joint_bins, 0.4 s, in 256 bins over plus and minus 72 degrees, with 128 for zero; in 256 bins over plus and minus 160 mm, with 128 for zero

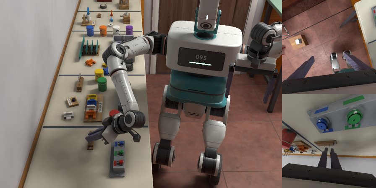R joints 108 21 -131 68 -94 103 -43, 544 -388 47, -11 -76 -65, 99 -15 0, 13. L joints 149 35 -118 93 136 -98 49, 397 190 264, 0 0 -100, 0 -100 0, 128. Torso joints 219. Base. Camera 1429 26 1008, -77 -18 -61, -24 97 2

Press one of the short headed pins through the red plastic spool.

127 128 128 127 128 127 128 26 128 128 128 128 128 128 128 255 128 128 128 128
